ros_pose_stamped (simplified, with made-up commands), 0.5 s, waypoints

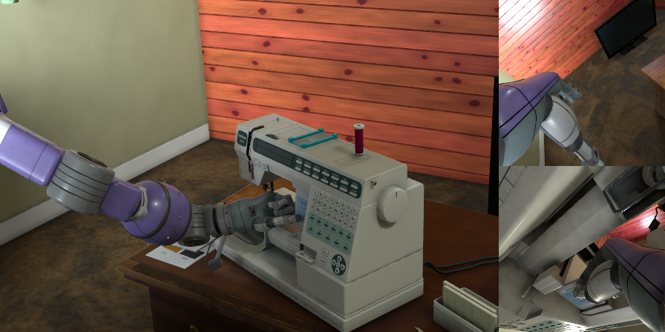R 418 -725 140, -12 -96 27, 99 -13 0, 0, tips 15 41 124, 16 55 126, 7 45 63, -10 42 56. L 420 -16 528, 0 0 -100, -100 0 0, 96, tips 15 12 123, 21 -106 124, 4 -106 125, -13 -107 122. Camera -718 -1567 851, 71 59 -39, 62 -78 -7
right_pose: {position: {x: 0.4181, y: -0.7251, z: 0.1402}, orientation: {x: 0.453, y: 0.401, z: -0.598, w: 0.526}}
right_gripper: {position: 0.0000}
right_thumb: {thumb_x: 0.0149, thumb_y: 0.0410, thumb_z: 0.1244}
right_index: {index_x: 0.0161, index_y: 0.0553, index_z: 0.1256}
right_middle: {middle_x: 0.0066, middle_y: 0.0448, middle_z: 0.0625}
right_ring: {ring_x: -0.0102, ring_y: 0.0423, ring_z: 0.0561}
left_pose: {position: {x: 0.4198, y: -0.0160, z: 0.5282}, orientation: {x: 0.707, y: -0.707, z: 0.000, w: 0.000}}
left_gripper: {position: 0.0960}
left_thumb: {thumb_x: 0.0150, thumb_y: 0.0120, thumb_z: 0.1231}
left_index: {index_x: 0.0211, index_y: -0.1057, index_z: 0.1242}
left_middle: {middle_x: 0.0040, middle_y: -0.1062, middle_z: 0.1253}
left_ring: {ring_x: -0.0125, ring_y: -0.1069, ring_z: 0.1215}

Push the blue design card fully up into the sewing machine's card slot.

right_pose: {position: {x: 0.4180, y: -0.7251, z: 0.1452}, orientation: {x: 0.453, y: 0.401, z: -0.598, w: 0.526}}
right_thumb: {thumb_x: 0.0161, thumb_y: 0.0514, thumb_z: 0.1203}
right_index: {index_x: 0.0181, index_y: 0.0457, index_z: 0.1225}
right_middle: {middle_x: 0.0066, middle_y: 0.0448, middle_z: 0.0624}
right_ring: {ring_x: -0.0102, ring_y: 0.0423, ring_z: 0.0560}
left_pose: {position: {x: 0.4199, y: -0.0160, z: 0.5281}, orientation: {x: 0.707, y: -0.707, z: 0.000, w: 0.000}}
